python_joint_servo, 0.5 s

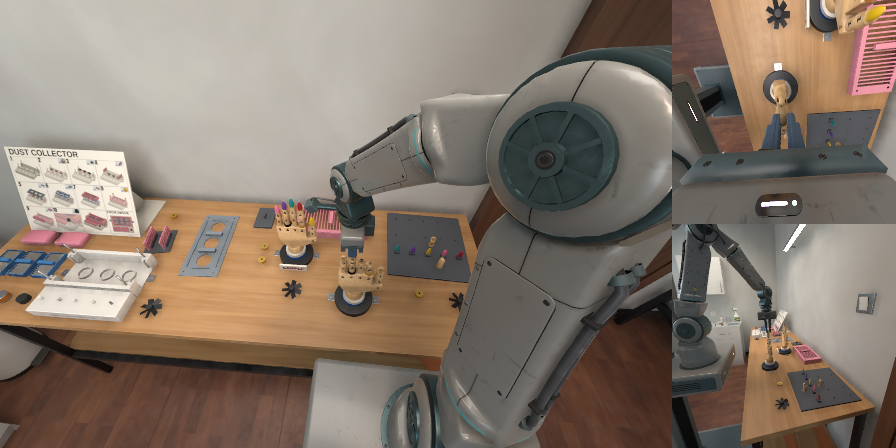R joints 1 10 31 127 -11 44 -54, 395 159 248, 4 -3 -100, 100 2 4, 8. Torso joints 555. Base. Camera 2 158 784, 66 7 -75, 10 -99 0
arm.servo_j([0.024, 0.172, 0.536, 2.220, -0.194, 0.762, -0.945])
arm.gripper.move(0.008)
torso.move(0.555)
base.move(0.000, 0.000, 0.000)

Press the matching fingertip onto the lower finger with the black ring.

arm.servo_j([0.016, 0.189, 0.531, 2.228, -0.211, 0.740, -0.927])
arm.gripper.move(0.000)
